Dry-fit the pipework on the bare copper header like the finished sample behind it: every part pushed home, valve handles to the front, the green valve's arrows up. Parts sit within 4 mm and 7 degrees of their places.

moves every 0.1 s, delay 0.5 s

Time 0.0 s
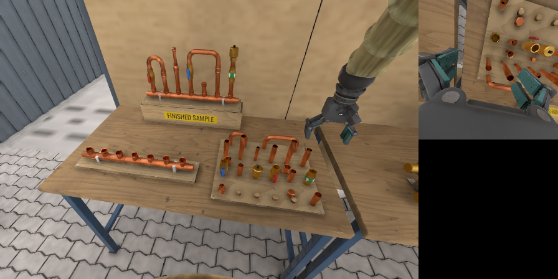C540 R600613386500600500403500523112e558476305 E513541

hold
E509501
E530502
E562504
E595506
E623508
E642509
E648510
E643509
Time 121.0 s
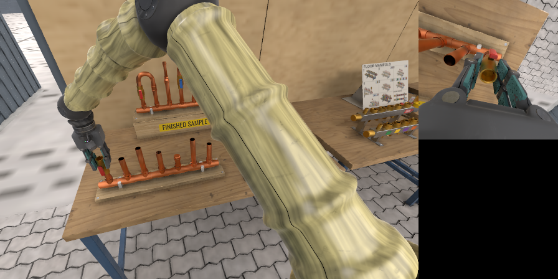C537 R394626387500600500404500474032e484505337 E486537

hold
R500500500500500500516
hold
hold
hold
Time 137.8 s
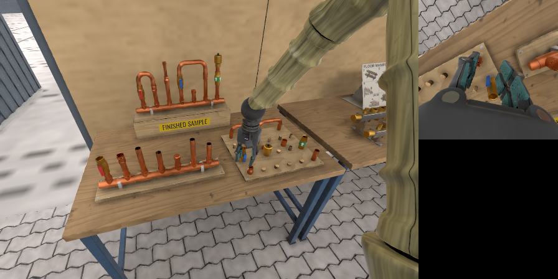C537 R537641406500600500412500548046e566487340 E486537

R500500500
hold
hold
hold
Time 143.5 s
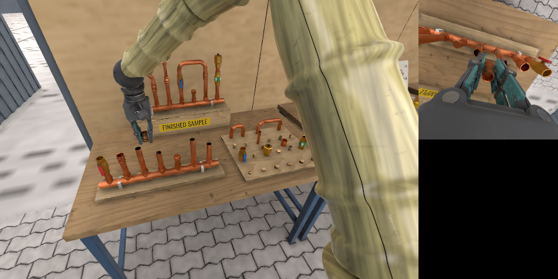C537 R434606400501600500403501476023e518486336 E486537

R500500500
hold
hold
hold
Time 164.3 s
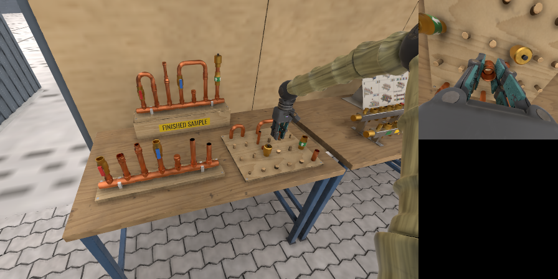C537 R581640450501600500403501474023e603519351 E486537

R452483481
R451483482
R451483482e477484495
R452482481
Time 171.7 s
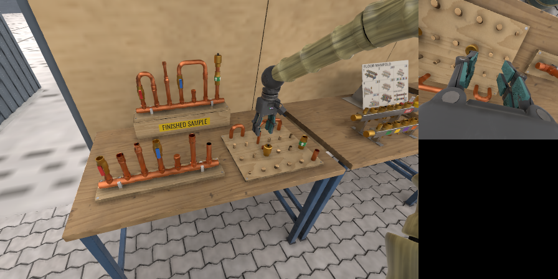C537 R562622434500600500403500474052e600501339 E486537

R552512516e521524503
R551513515
R549513514
R541513512
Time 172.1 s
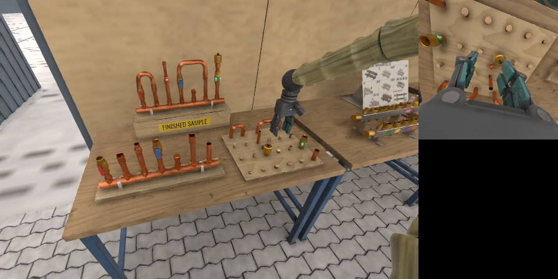C537 R582627440500600500404500474052e608507340 E486537

R527512509
R514509505
R505505501
R501500500
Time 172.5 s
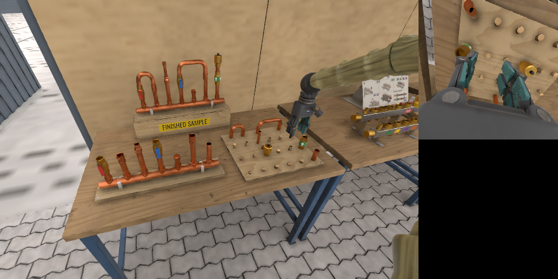C537 R605633447500600500403500474052e617518341 E486537

hold
hold
hold
hold
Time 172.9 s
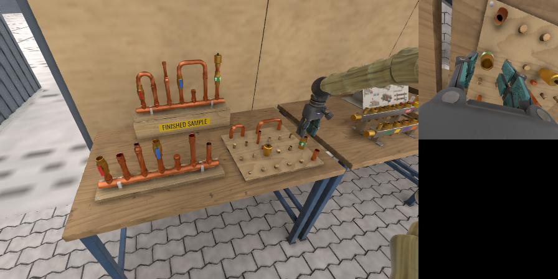C537 R618638450500600500403500474052e620525343 E486537

hold
R498498499
hold
hold
hold
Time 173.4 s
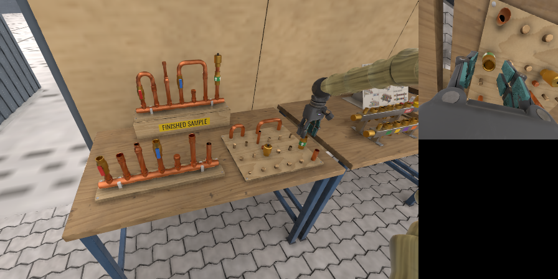C537 R619639451500600500403500474052e620525343 E486537

R499510500
R499521500
R499529500e502515506
R499529500
R500523499
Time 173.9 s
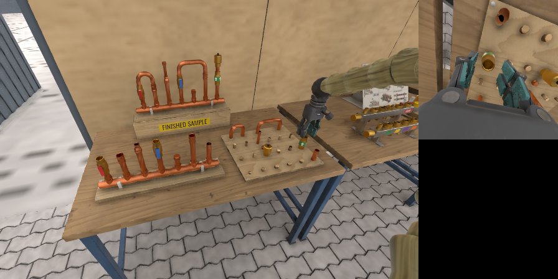C537 R618638450500600500403500474052e620525343 E486537

R499513499
R498505499
hold
hold
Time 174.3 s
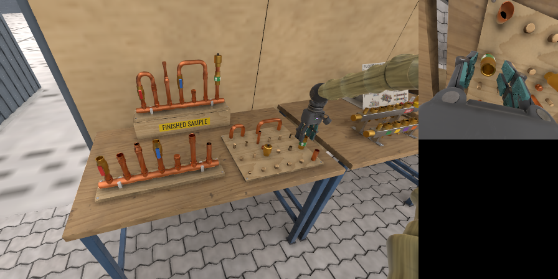C537 R618646451500600500403500474052e620529346 E486537

R500499500500500500460
R500499500500500500460
R499499499500500500460
R499499499500500500464
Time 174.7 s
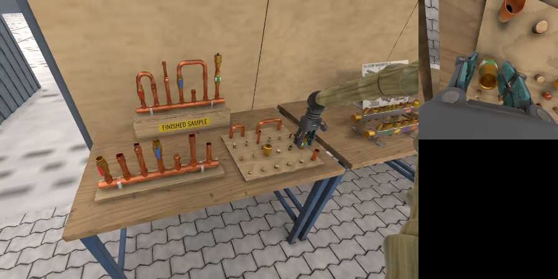C537 R618653451500600500403500474052e619532348 E486537

hold
R499494500
R499489500
R499483499
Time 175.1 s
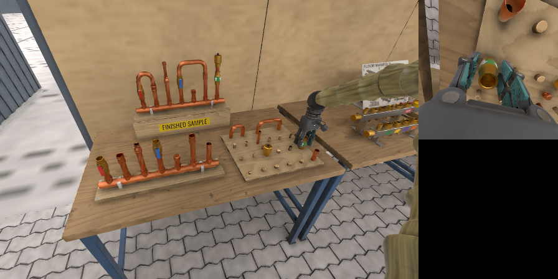C537 R618653451500600500403500474036e619532348 E486537

R499478499
R494474498
R487472496
R474475492e495481493
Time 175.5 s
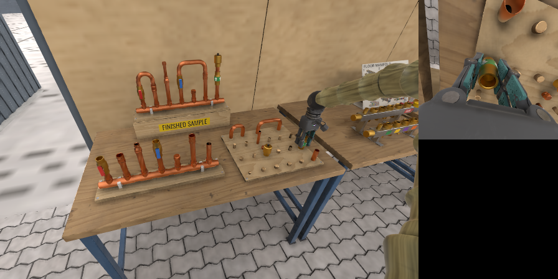C537 R618653450500600500403500474032e619532347 E486537

R462479489
R454483487
R450485486
R449486485e483479498
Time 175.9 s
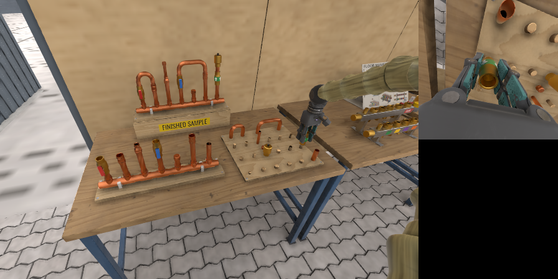C537 R617645450500600500403500474032e619527345 E486537

R449486485
R450486485
R450486485
R449485486e479483499
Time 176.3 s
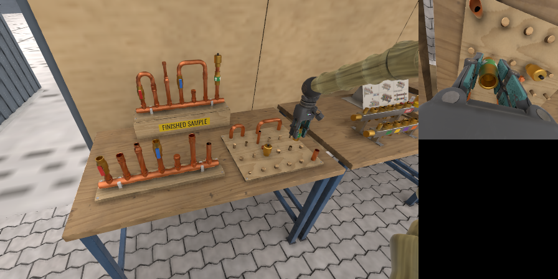C537 R603636446500600500403500474032e615518342 E486537

R449486486
R450486485
R450486485
R450486485e476486499
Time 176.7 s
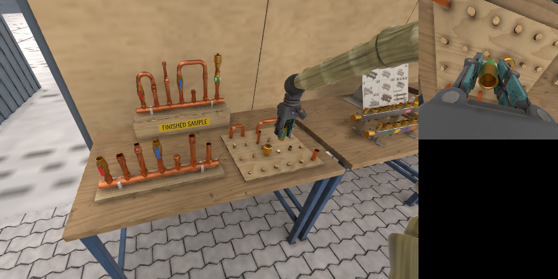C537 R578630440500600500403501474032e604506341 E486537

R449486486e476487499
R450486486e474487499
R450486486e472487499
R450486485e472488499
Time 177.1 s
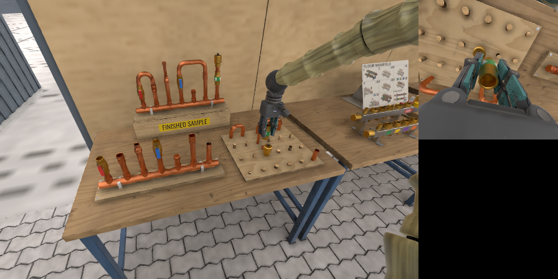C537 R559625435500600500403500474032e596500341 E486537

R450486485e471488498
R450486486e471489498
R450487486e471491498
R453489486e472492498
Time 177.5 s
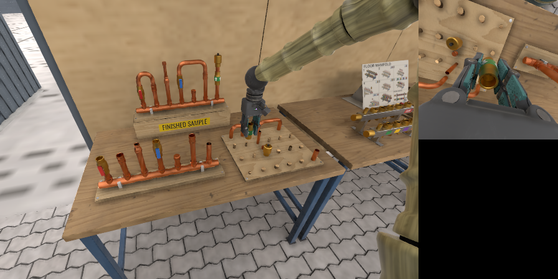C537 R538619429500600500403500474032e584493340 E486537

R458491488e474494499
R469496491e481497501
R480502494
R491503497
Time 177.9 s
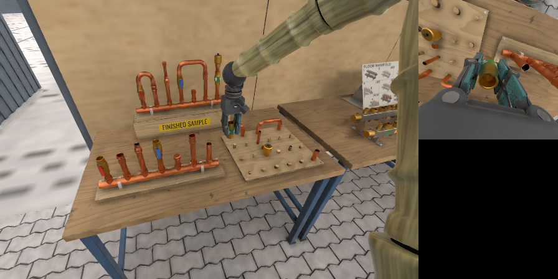C537 R516613423500600500403500474032e571488340 E486537

R497500499
hold
hold
hold
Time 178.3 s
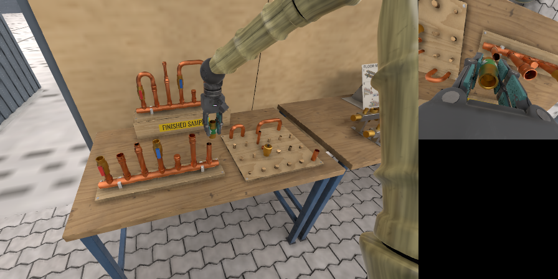C537 R499610418501600500403501474032e560485339 E486537

hold
hold
R501499500
R501500500
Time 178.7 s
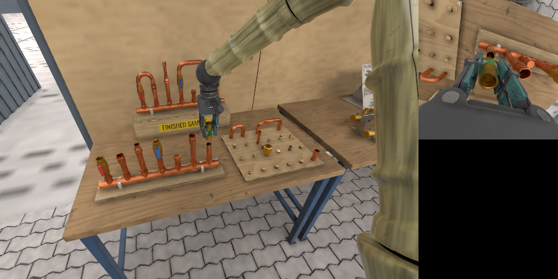C537 R496611417500600500403500474032e558485340 E486537

hold
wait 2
R499501495
R499504492
R500507492
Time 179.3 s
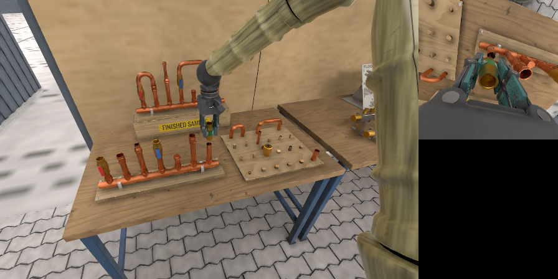C537 R496611418500600500403500474032e559486340 E486537

R500508495
R499509497
R499508499
R500508499
R500510499
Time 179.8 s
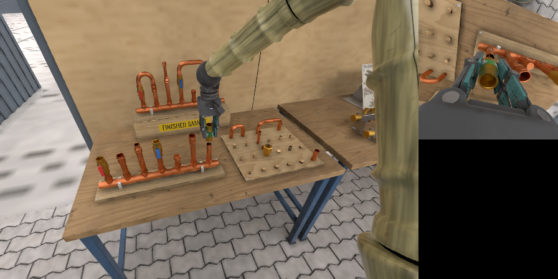C537 R496612416500600500403500474032e558485339 E486537

R500511500
R500510500
R500506500
hold
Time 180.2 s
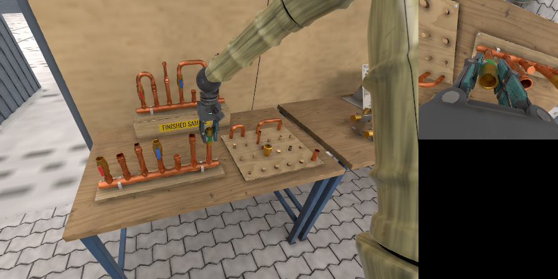C537 R496616414500600500403500474032e557486340 E486537

hold
R500500500
hold
hold
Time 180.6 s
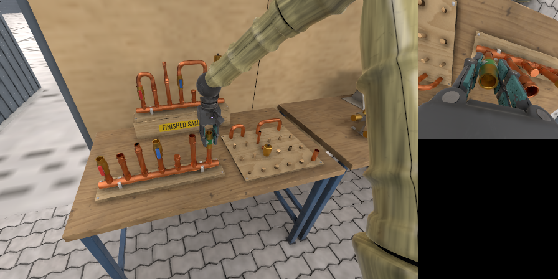C537 R496621414500600500403500474033e556487342 E486537

hold
R500499500
hold
hold
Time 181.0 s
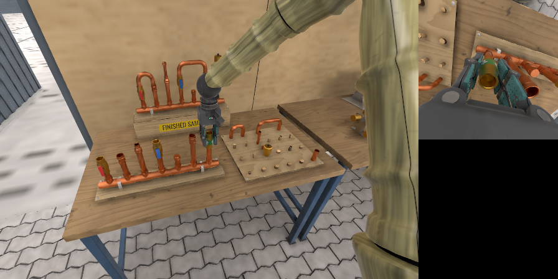C537 R496621415500600500403500474032e556487342 E486537

hold
R499500500500500500516
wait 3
R500498499
R500493499
R500485499
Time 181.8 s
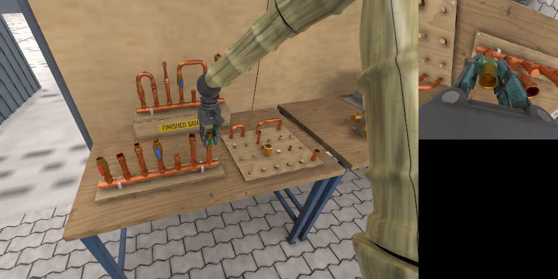C537 R496621415500600500403500474034e556488342 E486537

R500476499
R501470500
R506469501
R513473501500500500490
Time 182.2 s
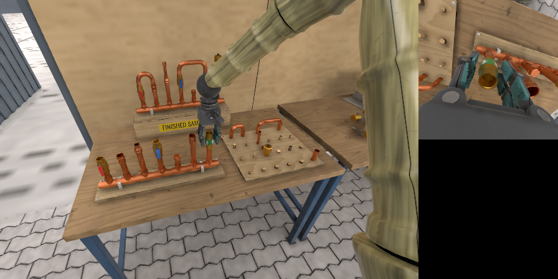C537 R496621415500600500403500474049e556487342 E486537

R527486503e524497492
R540498504e530502496
R549508506e533505498
R552512506e533507498
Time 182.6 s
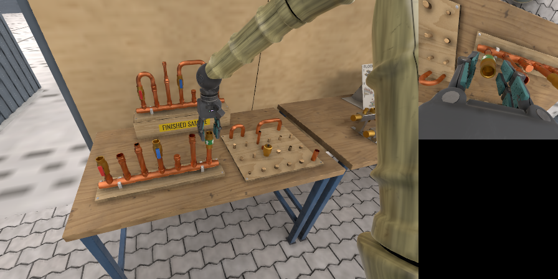C537 R496611414500600500403500474049e558484338 E486537

R552515505e533508499
R552515505e532509498
R553515506e531510498
R553516506e531511498
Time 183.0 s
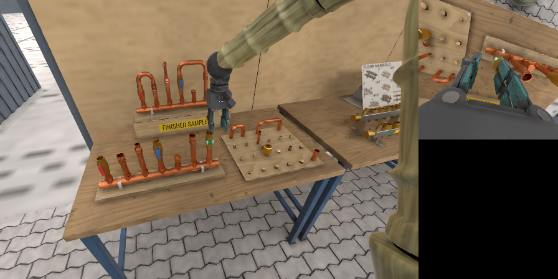C537 R507605416500600500403500474039e568482334 E486537

R553515506e530511498
R552515506e530513497
R552515506e529514497
R552516505e529514497
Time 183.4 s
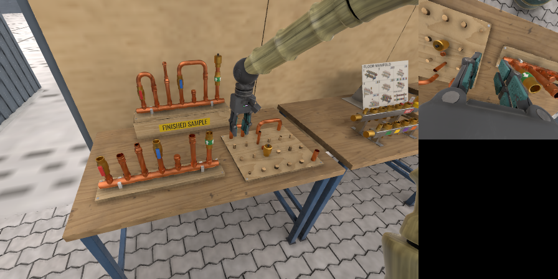C537 R530611418499600500403499474039e582485333 E486537

R553515506e528515497
R553515506e527516496
R552515506e527517496
R552515506e526517496
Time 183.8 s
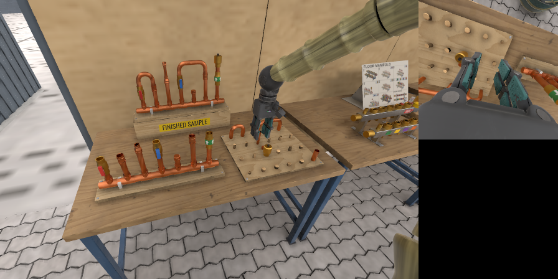C537 R553618420499600500403499474039e596490331 E486537

R552516505e525518496
R552516505e524519496
R552515506e524520497
R551515506e522520497
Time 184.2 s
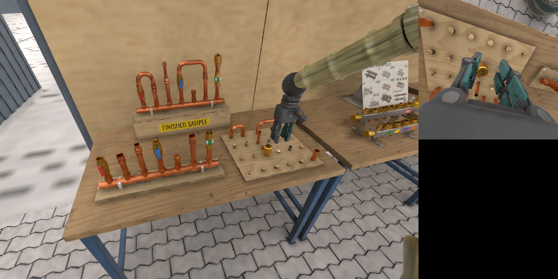C537 R579625423499600500403499474039e612499329 E486537

R549516505e520520498
R543515504e517519499
R529513504e511515501
R516511502
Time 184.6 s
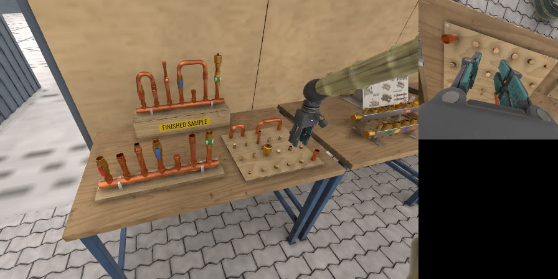C537 R599631425499600500403499474039e621505328 E486537

R506506501
hold
hold
R498498499
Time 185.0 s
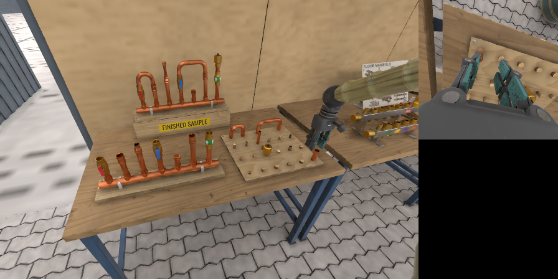C537 R622639427499600500403499474039e631516327 E486537

hold
hold
R500508500
R499516500
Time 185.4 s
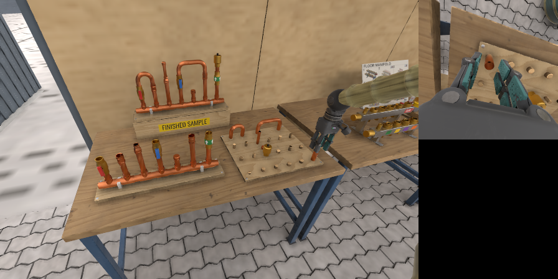C537 R624642428500600500403500474039e631517327 E486537

R499522500
R499523500
R499518499
R499511499
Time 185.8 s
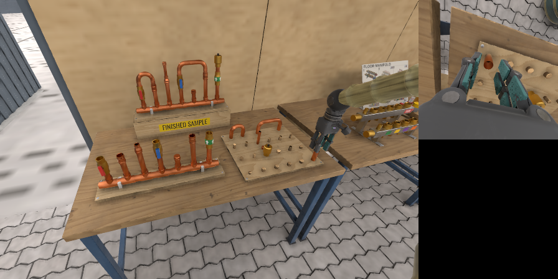C537 R625642428500600500403500474039e632517327 E486537

R499504499
hold
R499499500
R499499500500500500462
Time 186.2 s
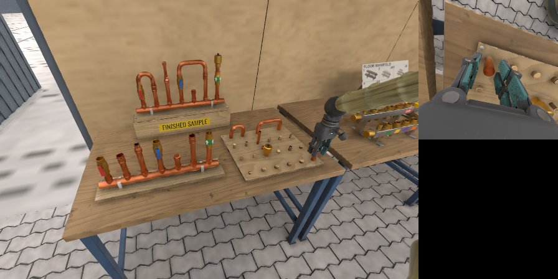C537 R625650428500600500403500474039e631521331 E486537

hold
hold
hold
hold
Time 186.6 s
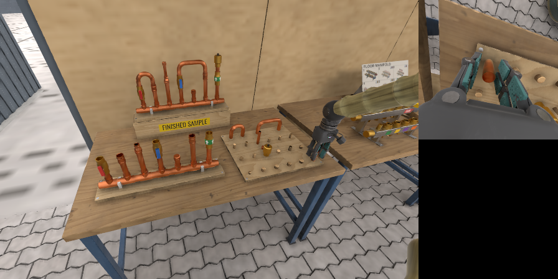C537 R625654428500600500403500474039e631523332 E486537

hold
R500496499e503500497
R500489499e503497495
R499480500e502492492
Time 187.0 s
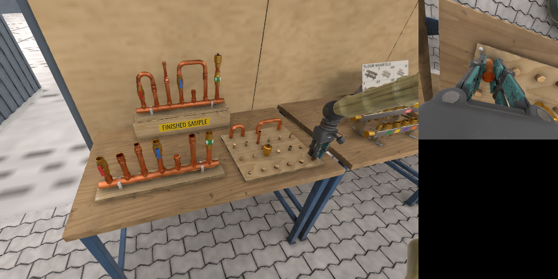C537 R624654428500600500403500474018e631523332 E486537

R499474500
R496469499
R489467498
R477470498
R462475496e485480498
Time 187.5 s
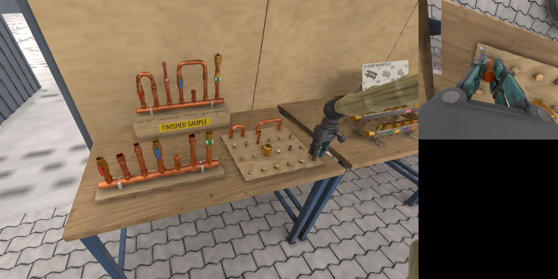C537 R624650428500600500403500474018e632521330 E486537

R452480495e482480501
R448481495e478479503
R448482495e477480504
R448483495e476481504
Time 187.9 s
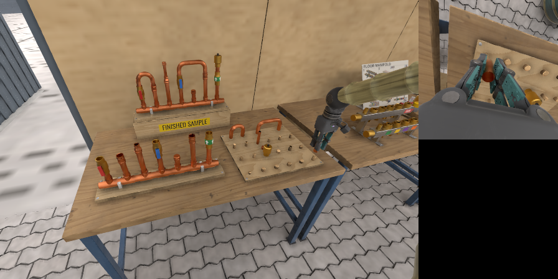C537 R620637427500600500404500474018e629513326 E486537

R448482495e476482504
R447482495e475483504
R447482495e474484504
R448483495e473484504
